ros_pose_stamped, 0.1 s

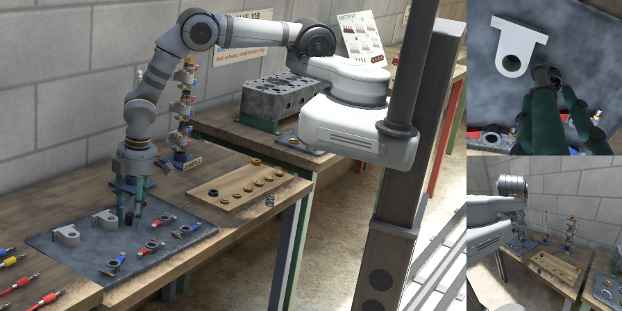R 540 200 30, 1 1 -100, 74 -68 0, 49. Base. Camera -172 1478 812, 31 -87 -37, -92 -38 12
pose: {position: {x: 0.5405, y: 0.1998, z: 0.0301}, orientation: {x: -0.915, y: -0.403, z: -0.004, w: 0.002}}
gripper: {position: 0.0487}
base: {forward: 0.0000, left: 0.0000, turn_left: 0.000}

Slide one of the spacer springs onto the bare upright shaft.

pose: {position: {x: 0.5406, y: 0.2000, z: 0.0303}, orientation: {x: -0.915, y: -0.403, z: -0.004, w: 0.002}}
gripper: {position: 0.0307}
